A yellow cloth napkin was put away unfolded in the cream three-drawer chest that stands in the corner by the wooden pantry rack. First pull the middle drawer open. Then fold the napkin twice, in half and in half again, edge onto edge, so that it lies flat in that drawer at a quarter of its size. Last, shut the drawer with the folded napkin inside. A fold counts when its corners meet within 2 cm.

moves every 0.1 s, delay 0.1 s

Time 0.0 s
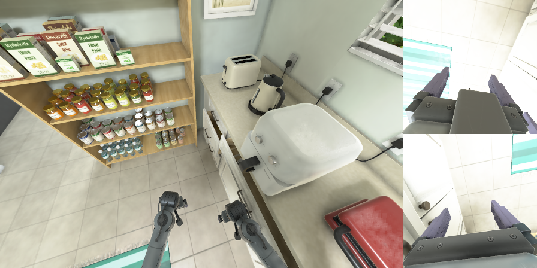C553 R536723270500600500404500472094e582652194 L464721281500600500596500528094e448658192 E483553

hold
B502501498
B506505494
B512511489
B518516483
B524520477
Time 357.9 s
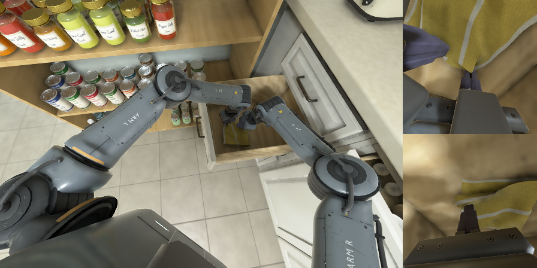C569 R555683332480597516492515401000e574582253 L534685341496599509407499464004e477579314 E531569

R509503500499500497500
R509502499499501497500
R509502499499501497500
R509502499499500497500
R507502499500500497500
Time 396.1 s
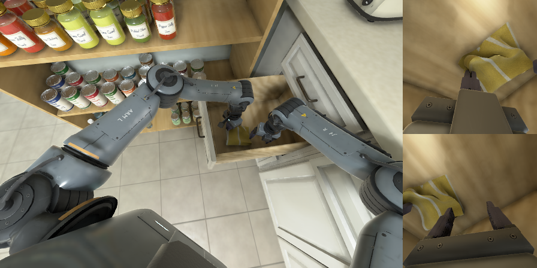C569 R575673309499600499595500470075e587566246 L537682328502600491553492415002e471581317 E531569

hold
hold
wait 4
L500500501
hold
hold
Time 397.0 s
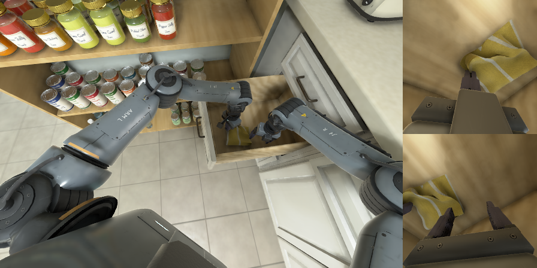C569 R575673309499600499595500470075e587566246 L537682328502600491553492415002e471581317 E531569

hold
L500501497
L499503495
L499505495
L499505496
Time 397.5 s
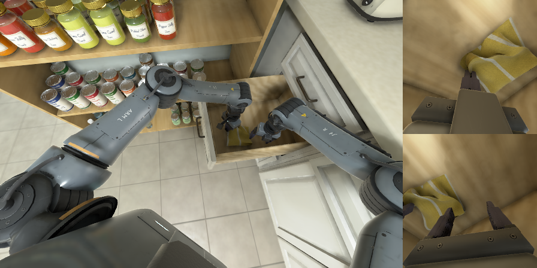C569 R575673309499600499595500470075e587566246 L536683326502600491553492415002e471582317 E531569

L499505496
L500503496500500500510
L500501498500500500508
hold
L500500500
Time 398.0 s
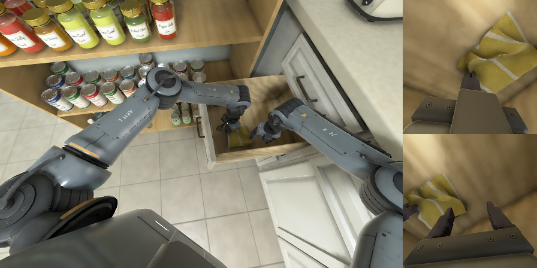C569 R575673309499600499595500470075e587566246 L536684325501600491553492415004e470583317 E531569

hold
hold
L500500500500500500508
L501500499
L502500497500500500516
L503500496
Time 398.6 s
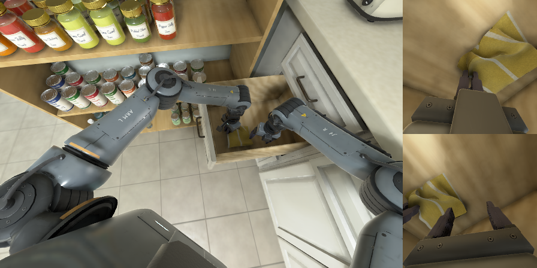C569 R575673309499600499595500470075e587566246 L537684324501600491553492415021e471583317 E531569

L503500497500500500515
L501499498
L499499500500500500510
L498497503
L498496504500500500504
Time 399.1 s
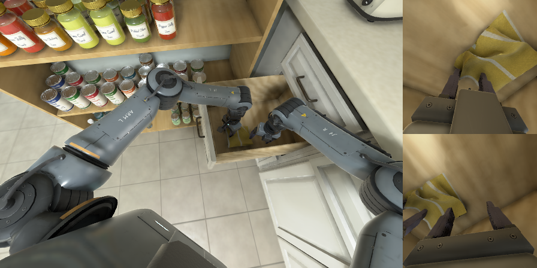C569 R575673309499600499595500470075e587566246 L537684323501600491553492415046e471583317 E531569

L497493505
L496490505
L497487504
L499487503
L500490503500502500500
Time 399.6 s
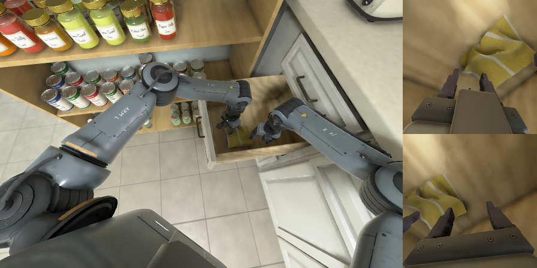C569 R575673309499600499595500470075e587566246 L536677326502600491552492415050e468580318 E531569

L500495502501505501500
L500497501501510501500e507491498
L500496502502514501500
L500494504502515502500
L500494504502516502500
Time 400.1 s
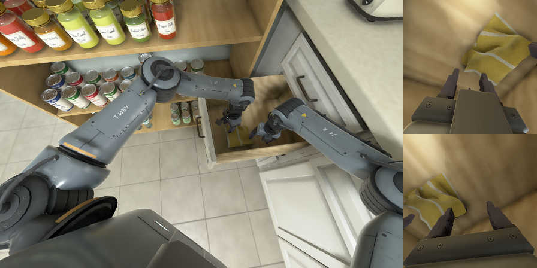C569 R575673309499600499595500470075e587566246 L536675327498600494535495406050e471575317 E531569

L500494504503517501500
L500495503502517501500
L501496504502517502500
L502497504501517501500
L503498503500516501500
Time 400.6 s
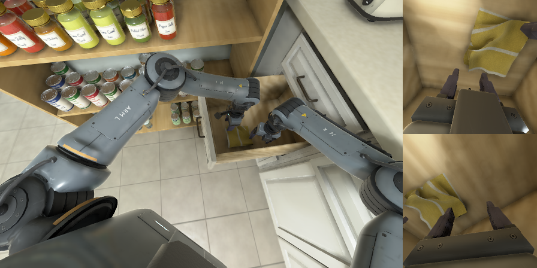C569 R575673309499600499595500470075e587566246 L536672329495600499502499400050e475571315 E531569

L503499503500516501500
L505499503500517500500
L504499504501517500500
L503499503501516501500
L503500502500514501500
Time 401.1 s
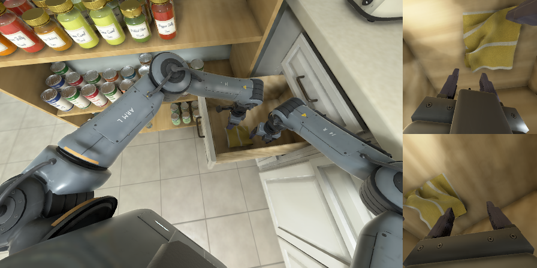C569 R575673309499600499595500470075e587566246 L538672331493600501468499405050e479569313 E531569

L503500502500511500500
L502499502500507500500
hold
hold
hold
L501501498500498500460
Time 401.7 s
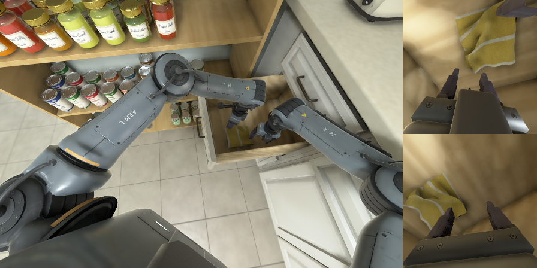C569 R575673309499600499595500470075e587566246 L539672332493600502460499408050e480569312 E531569

L503502497500494499500
L506503496500490498500
L508505495499486497500e500504499
L509506493499484497500
L509505493500484497500
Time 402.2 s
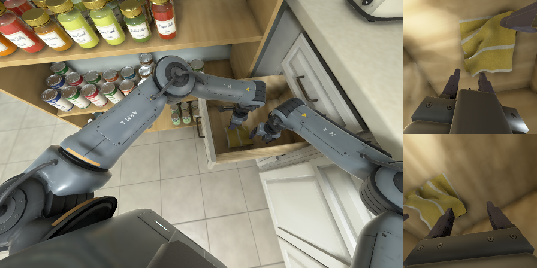C569 R575673309499600499595500470075e587566246 L542674330496600500477499403031e480572312 E531569

L508506494500486497500
L506507496499489498500
L504508498500494499500
L502508499500498500500
L501509500
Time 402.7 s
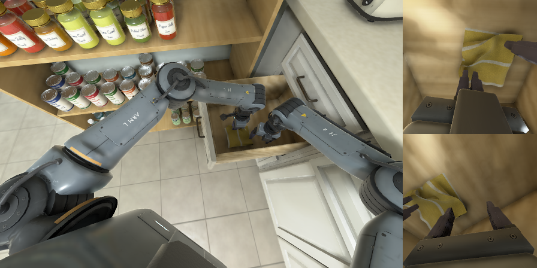C569 R575673309499600499595500470075e587566246 L545677327500600499497499400010e481576311 E531569

L502510501
L503509502
L503507501
L504504502
L505503503
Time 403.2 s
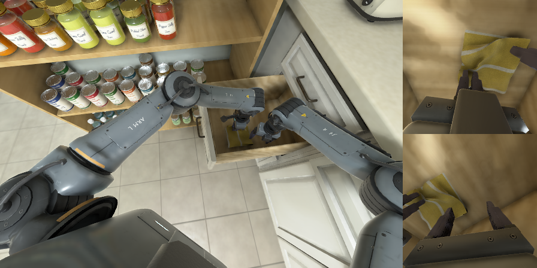C569 R575673309499600499595500470075e587566246 L547682328499600499497499400010e484579308 E531569

L506501503
L506500502
L506500502
L505501502
L504501502
